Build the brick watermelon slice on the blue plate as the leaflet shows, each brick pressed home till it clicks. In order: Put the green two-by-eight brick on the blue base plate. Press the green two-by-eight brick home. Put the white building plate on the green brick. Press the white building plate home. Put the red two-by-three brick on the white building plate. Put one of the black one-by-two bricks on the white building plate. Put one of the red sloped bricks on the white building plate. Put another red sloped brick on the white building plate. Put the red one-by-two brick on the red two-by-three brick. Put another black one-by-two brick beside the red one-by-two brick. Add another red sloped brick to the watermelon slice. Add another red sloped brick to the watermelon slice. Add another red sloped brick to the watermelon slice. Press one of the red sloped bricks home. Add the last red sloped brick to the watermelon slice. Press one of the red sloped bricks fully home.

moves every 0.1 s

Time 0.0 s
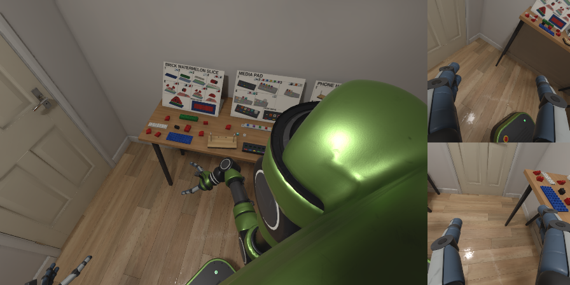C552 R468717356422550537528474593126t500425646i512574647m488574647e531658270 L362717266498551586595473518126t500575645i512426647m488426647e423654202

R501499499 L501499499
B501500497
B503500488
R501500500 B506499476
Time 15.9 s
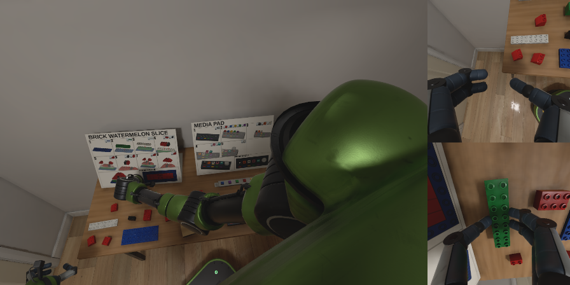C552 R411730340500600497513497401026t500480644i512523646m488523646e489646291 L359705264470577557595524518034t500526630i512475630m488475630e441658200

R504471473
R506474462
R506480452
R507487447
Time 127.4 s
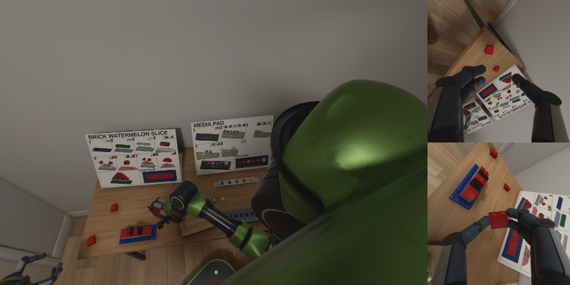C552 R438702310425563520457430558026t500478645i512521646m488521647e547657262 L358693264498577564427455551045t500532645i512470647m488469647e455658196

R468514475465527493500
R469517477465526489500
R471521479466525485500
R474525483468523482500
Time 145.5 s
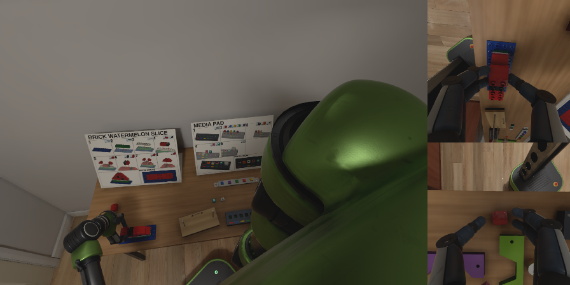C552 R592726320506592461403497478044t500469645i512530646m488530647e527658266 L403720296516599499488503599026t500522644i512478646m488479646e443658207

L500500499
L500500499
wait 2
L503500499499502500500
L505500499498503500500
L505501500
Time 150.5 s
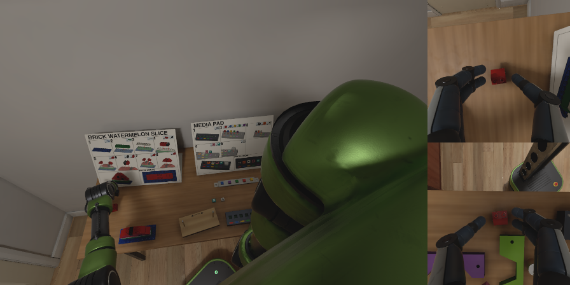C552 R592726320506592461403497478044t500469645i512530646m488530647e527658265 L375726327468594488501513599044t500531646i512470646m488470647e428644242

L501507497
L502511497
L501514497
L501515498
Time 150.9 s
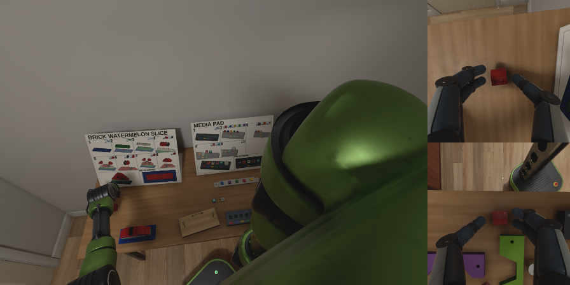C552 R592726320506592461403497478044t500469645i512530646m488530647e527658265 L376729327468594488501513599044t500531646i512470646m488470647e428644243

L500513499
L500510499
L501506499
L501503499
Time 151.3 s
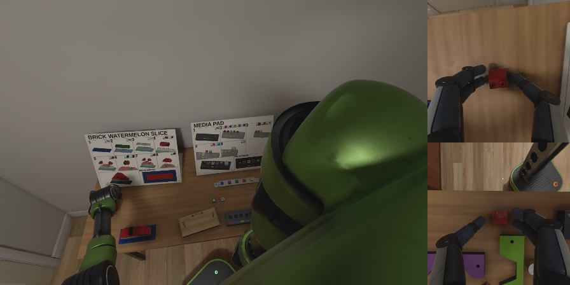C552 R592726319506592461403497478044t500469645i512530646m488530647e527658265 L376733327468594488501513599044t500531646i512470646m488470647e427642245

hold
L500501498t500501500
hold
Lt500502500
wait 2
Lt500492500i500508500m500509500
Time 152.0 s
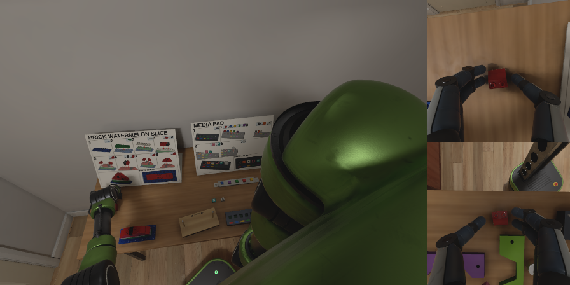C552 R592726320506592461403497478044t500469645i512530646m488530647e527658265 L375734327468594489501512599043t500530645i512470646m488470647e427642245

Lt500489500i500512500m500512500
Lt500488500m500512500
Lt500497499i500502499m500503499
Lt500491497i500505498m500508497
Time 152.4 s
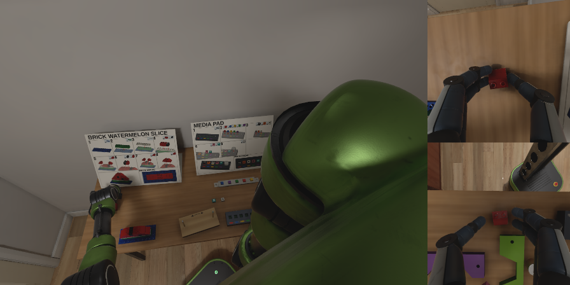C552 R592726320506592461403497478044t500469645i512530646m488530647e527658265 L376734327468594489501512599026t500522646i512480646m488478647e427642245

Lt500484493i500511496m500515494
Lt500480491i500514495m500518493
Lt500485494i500509497m500517494
Lt500492498i500500501m500516495
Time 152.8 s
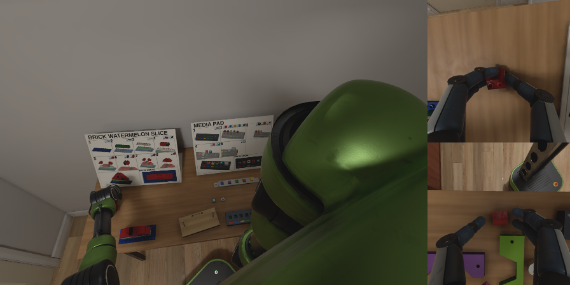C552 R592726320506592461403497478044t500469645i512530646m488530647e527658265 L376734327468594488501513599016t500517643i512492642m488476647e427642245

Lt500497500i500494503m500515496
Lt500497500
Lm500514496
Lt500494498i500499500m500512496
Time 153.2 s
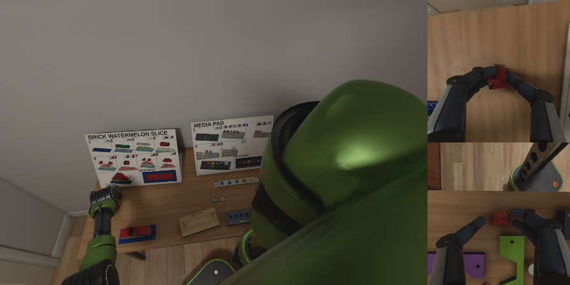C552 R592726320506592461403497478044t500469645i512530646m488530647e527658265 L376734327468594488501513599021t500520645i512486645m488478647e427642245

hold
L500497499
L501494498
L501487498
L503478496
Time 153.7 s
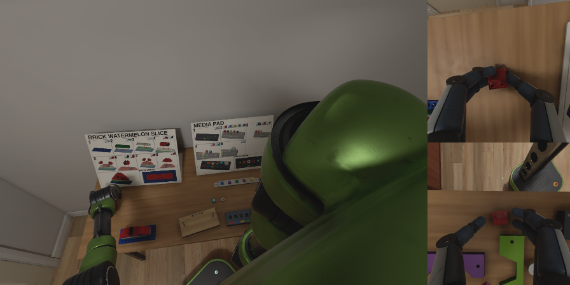C552 R592726319506592461403497478044t500469645i512530646m488530647e527658265 L376732327468594488501513599021t500520644i512486644m488478647e427643244

L507468493
L513459487500501500500
L521455479500502500500t500490497i500502499m500514496
L529456470500503500500t500488496i500504499m500516495
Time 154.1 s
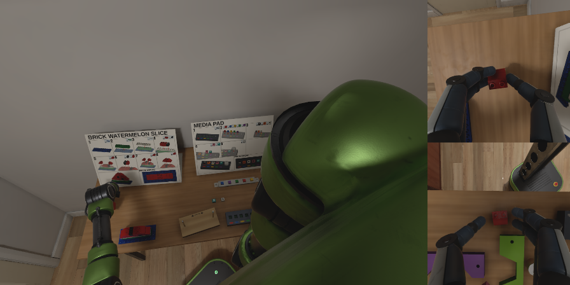C552 R592726319506592461403497478044t500469645i512530646m488530647e527658265 L379720324468594489502512599021t500520644i512487644m488478647e432649235

L537462463499504500500t500486495i500505498m500517494
L543470458499504500500t500484494i500506498m500520493
L545480456499504500500t500483493i500506497m500522492
L544489457499503500500t500482493i500505498m500523492
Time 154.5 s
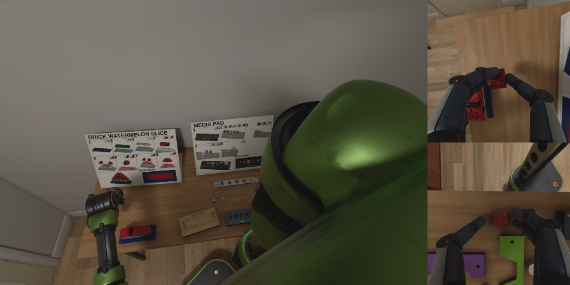C552 R592726320506592461403497478044t500469645i512530646m488530647e527658265 L392710312467594491507512599016t500518644i512493642m488477647e441656219

L540497461499503500500
L535504466500503500500t500484494i500501500
L528510472500503500500t500486494m500522492
L521514479t500489496i500498501m500520493
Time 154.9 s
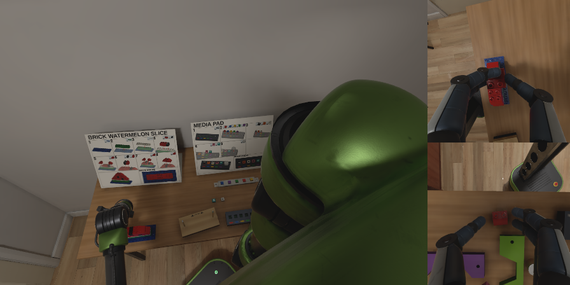C552 R592726320506592461403497478044t500469645i512530646m488530647e526658266 L404710300466594492510512599014t500517644i512495641m488476647e447658205

L513514487t500493498i500495503m500517495
L507511493m500519494
Lt500496500i500493503m500516495
L501503498t500498500i500494502m500514496
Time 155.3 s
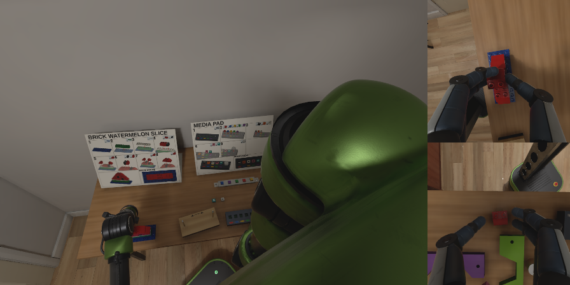C552 R592726320506592461403497478044t500469645i512530646m488530647e527658266 L408714297466594492511513599018t500519645i512490644m488477647e448658201

hold
L500500498500501500500m500511497
Lt500494498i500498500
hold
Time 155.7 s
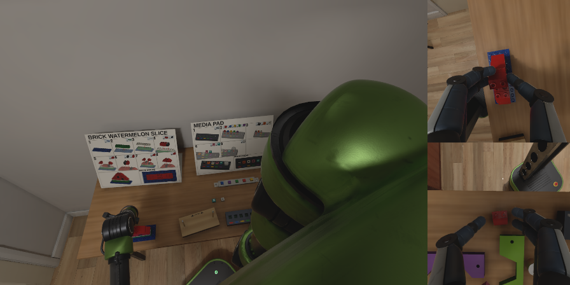C552 R592726320506592461403497478044t500469645i512530646m488530647e527658266 L408714297466594492512513599022t500521646i512486645m488478647e448658201

hold
L500500499500502500500
L500501499501503500500t500493498i500501500m500511497
L500502499
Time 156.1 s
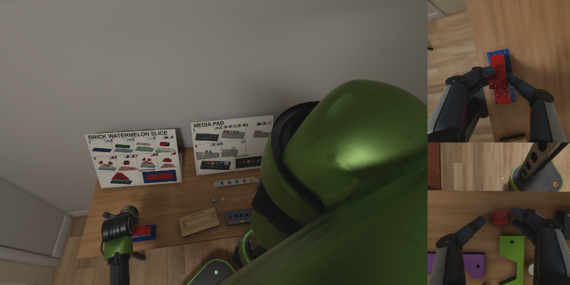C552 R592726320506592461403497478044t500469645i512530646m488530647e527658266 L408714297466594493514512598022t500521645i512485645m488478647e448658201

L500502499
L500502499
L500502499
L500505499
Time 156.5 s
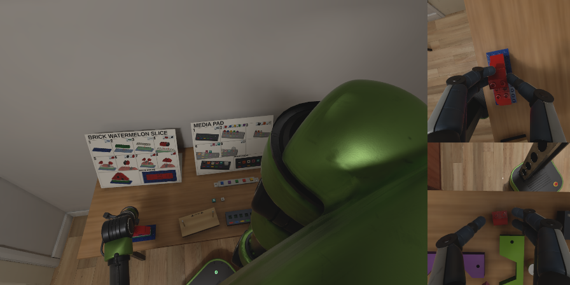C552 R592726320506592461403497478044t500469645i512530646m488530647e527658266 L408715297466594494514512598021t500521645i512486645m488478647e448658200

L500507499
L499509499
L499511498t500493498i500501500m500513496
L499510498t500491497i500503499m500515495
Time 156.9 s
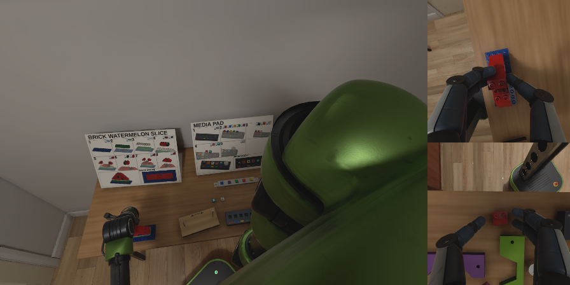C552 R592726320506592461403497478044t500469645i512530646m488530647e526658266 L407717298466594494514512598021t500520645i512486645m488478647e448658201

Lt500489496i500504498m500516494
Lt500487495i500506498m500518494
Lt500484494i500509497m500520493
Lt500481492i500511496m500522492
Lm500523492
hold
Li500511496
L500507498
L500509497
L500510497
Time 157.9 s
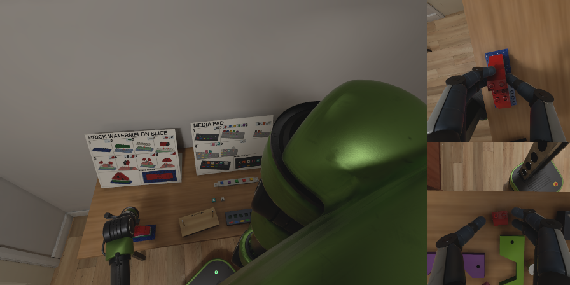C552 R592726320506592461403497478044t500469645i512530646m488530647e526658266 L407717298465594494514512598019t500519644i512486644m488478646e448658201

Lt500480492m500521494
hold
hold
L500505498t500490496i500505498m500511497
L500500498t500501500i500501500m500501500
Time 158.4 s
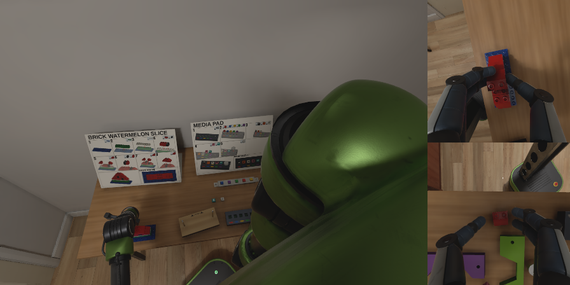C552 R592726320506592461403497478044t500469645i512530646m488530647e526658266 L407717298465594494514512598020t500519644i512486644m488477647e448658201

Lt500502500i500498500m500499500
L500499498500500499500t500503500i500497500m500498500
Lt500503500i500495500m500497499
Lt500508500i500490501m500494499
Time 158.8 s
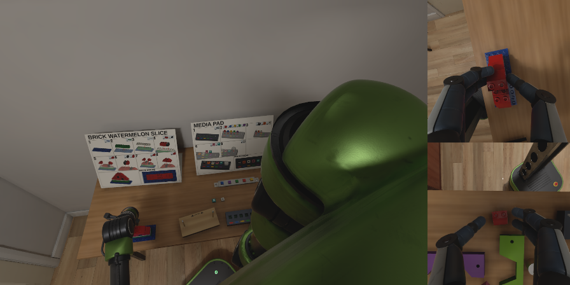C552 R592726320506592461403497478044t500469645i512530646m488530647e527658265 L407717297466594493515512598027t500522644i512483644m488474647e448658201

L501495499t500508501i500489502
L500491499i500491502m500497500
L500485499i500494502
L500482499
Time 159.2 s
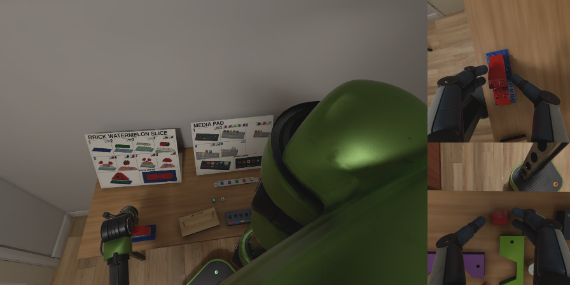C552 R592726320506592461403497478044t500469645i512530646m488530647e527658266 L407714297466594494515512598041t500529645i512473646m488470646e448658201

L500481499i500498500
L500483499t500501500
L500488499i500499500
hold
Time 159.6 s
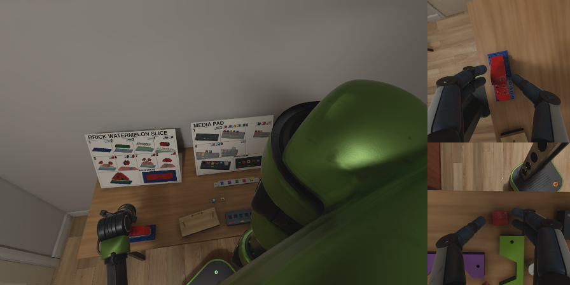C552 R592726320506592461403497478044t500469645i512530646m488530647e527658266 L407709297466594494515512598042t500530645i512471646m488470646e448658201

hold
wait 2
Lt500496500i500505500m500504500
L501499498500501500500
L501499499499502500500t500496500i500505500m500504500
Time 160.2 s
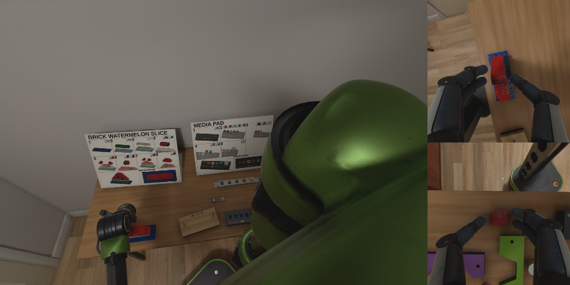C552 R592726320506592461403497478044t500469645i512530646m488530647e527658266 L407709297466594493515512598037t500528645i512474646m488473646e448658201

L501499499499503500500t500496500i500505500m500504500
L501499499499504500500t500496500i500505500m500504500
L501499499499505501500t500496500i500505500m500504500
L501499499498507501500t500496500i500505500m500504500
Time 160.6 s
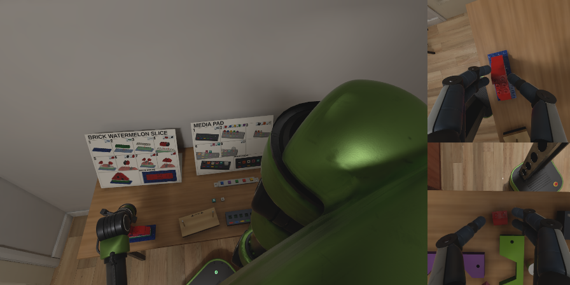C552 R592726320506592461403497478044t500469645i512530646m488530647e527658266 L407709297466594494519513597028t500523645i512480646m488477646e448658201

L502499499497509501500t500496500i500505500m500504500
L503499499497510501500t500496500i500505500m500504500
L503500498496511501500t500496500i500505500m500504500
L503500499497511501500t500496500i500505500m500504500
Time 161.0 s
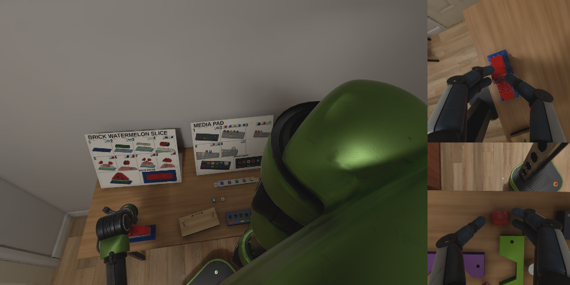C552 R592726320506592461403497478044t500469645i512530646m488530647e527658266 L408709297464593494529517594018t500519645i512485647m488481646e448658201

L503501499497510501500t500496500i500505500m500504500
L502501499497509501500t500496500i500505500m500504500
L502502499498507501500t500496500i500505500m500504500
L501501499498506501500t500496500i500505500m500504500
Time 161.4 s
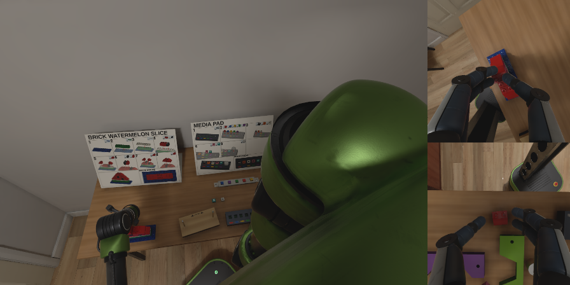C552 R592726320506592461403497478044t500469645i512530646m488530647e527658266 L409709298462592495539521590009t500514645i512491647m488486646e448658202

L501502499499504500500t500496500i500505500m500504500
L501501499499503500500t500496500i500504500m500504500
Lt500496500m500504500
L500502498t500496500m500504500
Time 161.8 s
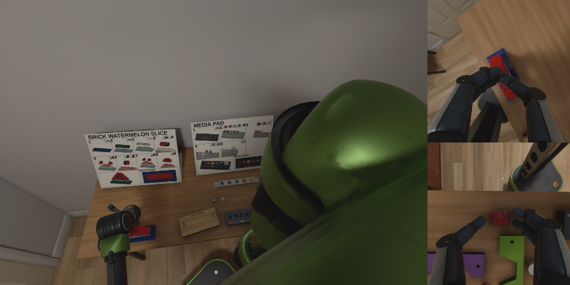C552 R592726320506592461403497478044t500469645i512530646m488530647e527658266 L409710298462592495542522588000t500509645i512495647m488490646e448658202

L500504498t500496500m500504500
L500507498m500504500
L499508498t500498499i500503499m500502499
L499510499t500491495i500509496m500508497
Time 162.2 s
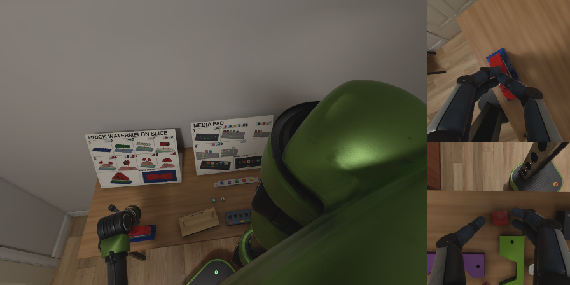C552 R592726320506592461403497478044t500469645i512530646m488530647e526658266 L409711298461592495542522588000t500506645i512495647m488493646e448658202

L498511499t500484491i500515493m500513494
L498512499t500481489i500517491m500515493
L498513499m500515494
Li500515492
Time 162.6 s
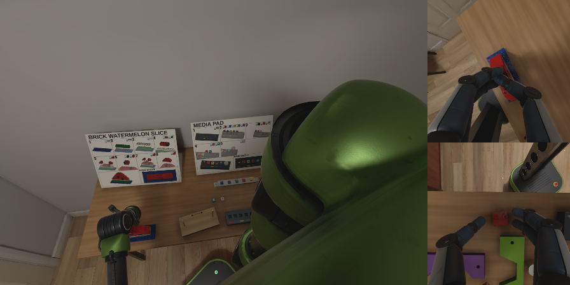C552 R591726320506592461403497478044t500469645i512530646m488530647e526658267 L408712298461592495543522588000t500500642i512498646m488495643e447658204

L499513500t500486492
Lm500513496
L499512499
L500508498t500489494i500513494m500511498
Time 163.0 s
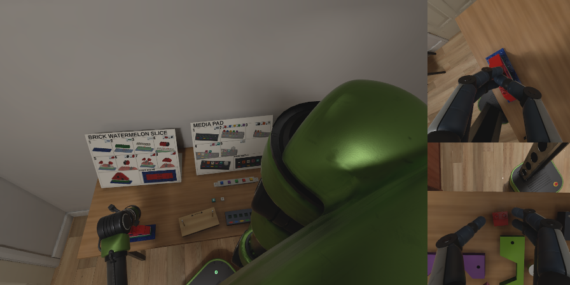C552 R591726320506592461403497478044t500469645i512530646m488530647e526658267 L408712299461592495543522588000t500500642i512499646m488496642e447658204

L501503498t500495497i500507496m500506500
L501500498t500501501i500502499m500501503
L501498498t500504502i500499500m500498503
L501498498t500504501i500499500
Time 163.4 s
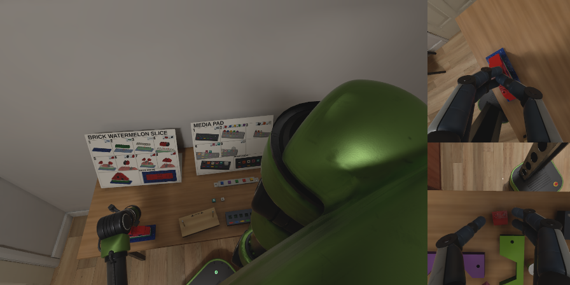C552 R592726320506592461403497478044t500469645i512530646m488530647e527658265 L409711298462592495543522588000t500504644i512497646m488496645e448658202

Lm500497502
Lm500498501
hold
hold
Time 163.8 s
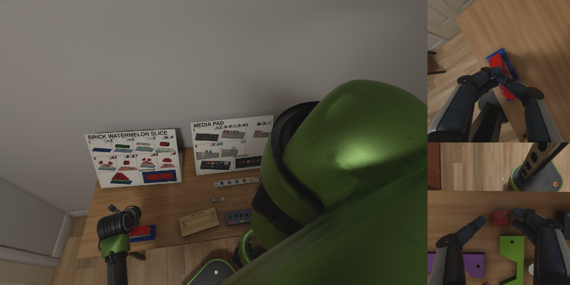C552 R592726320506592461403497478044t500469645i512530646m488530647e527658266 L409711298462592495542522588000t500505643i512497646m488495645e448658202

hold
Lt500503501i500497501m500498501
L500499499t500511501i500489501m500491501
Lt500519502i500486500m500485501
Lt500520501i500481500m500482501
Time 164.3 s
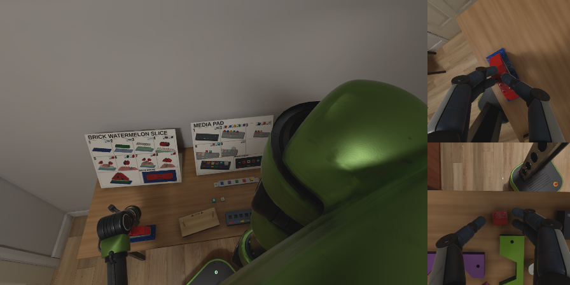C552 R592726320506592461403497478044t500469645i512530646m488530647e527658266 L409711297462592495542522588014t500517645i512487646m488485646e448658202

Li500484500
Lt500507500
Lt500502500i500495500
hold
L500499499t500499500
L500498499
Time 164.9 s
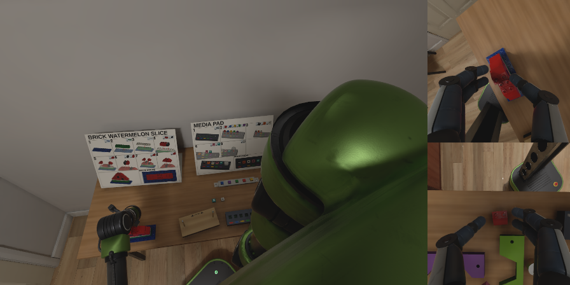C552 R592726320506592461403497478044t500469645i512530646m488530647e527658266 L409711298462592495542522588036t500527645i512474647m488475647e448658202

L500495499
L500492499
L500490498
L500490498
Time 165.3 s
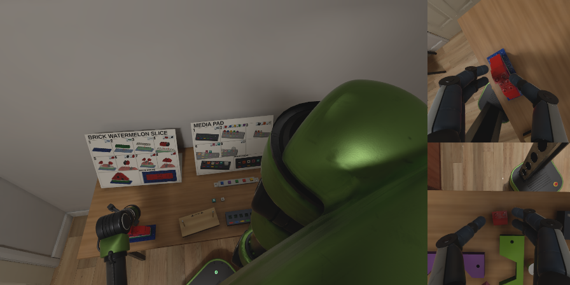C552 R592726320506592461403497478044t500469645i512530646m488530647e527658266 L409709298462592495542522588035t500527645i512474646m488475647e448658202

L500492498
L500495499
hold
hold
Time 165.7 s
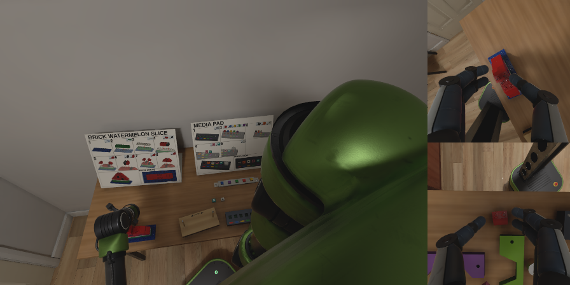C552 R592726320506592461403497478044t500469645i512530646m488530647e527658266 L409707298462592495542522588035t500527645i512474646m488475647e448658202

hold
Lt500505501i500496500m500495500
Lt500506501i500494500m500494500
Lt500505500i500495500
hold
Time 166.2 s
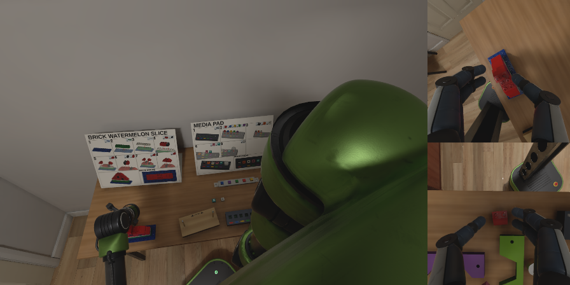C552 R592726320506592461403497478044t500469645i512530646m488530647e527658266 L409707298462592495542522588046t500532645i512469647m488469647e448658202

L501499498
L501496498
L500492496500500501500
L498486490501499502500
L497482480501498504500
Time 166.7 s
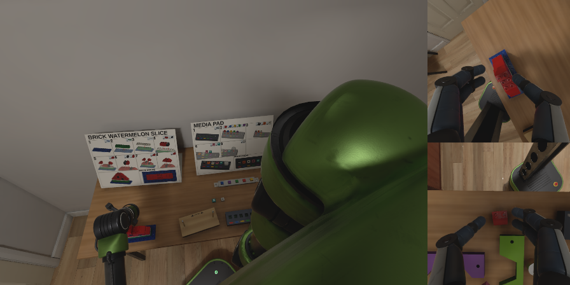C552 R592726320506592461403497478044t500469645i512530646m488530647e527658266 L409705297461592495542522588046t500532645i512469647m488469647e448658201

L495483465502496506500
L493488453502495507500
L490496442502495509500
L489502436502494509500
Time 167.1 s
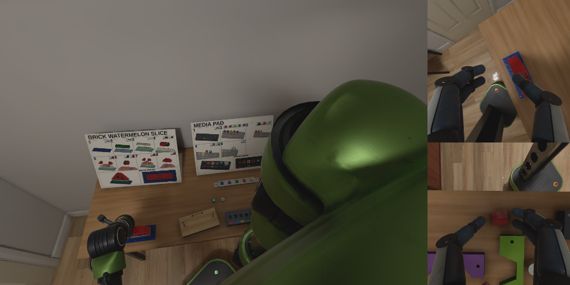C552 R592726320506592461403497478044t500469645i512530646m488530647e527658266 L407700284455589495536523590046t500532645i512469647m488469647e452658189

L489508433503494510500
L489511433503494510500
L489514436503494510500
L490515441502495510500
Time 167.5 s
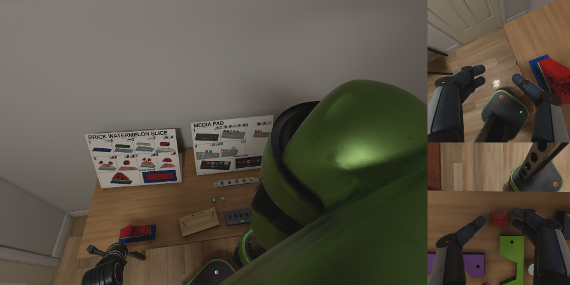C552 R592726320506592461403497478044t500469645i512530646m488530647e527658266 L403703262446584495527523593046t500532645i512469647m488469647e461653169

L492513453502495508500
L495511467501497507500
L497506482501498504500
hold
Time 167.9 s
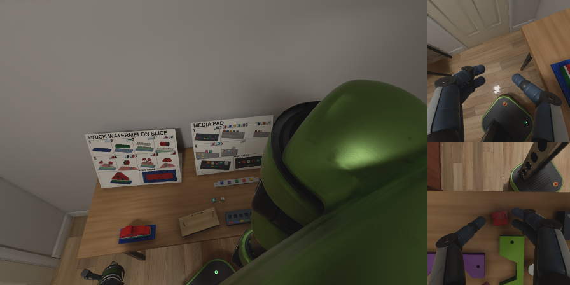C552 R592726320506592461403497478044t500469645i512530646m488530647e526658266 L400707250439579494521524595046t500532645i512469647m488469647e468648160

hold
hold
hold
hold
R499501499
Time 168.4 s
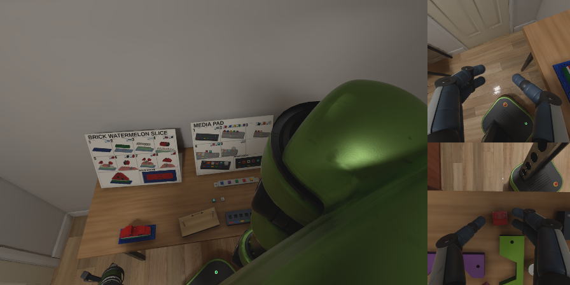C552 R592726320506592461403497478044t500469645i512530646m488530647e526658266 L400707249439579494521524595046t500532645i512469647m488469647e468648159

R499503499
R498508499
R498512500
R499515500
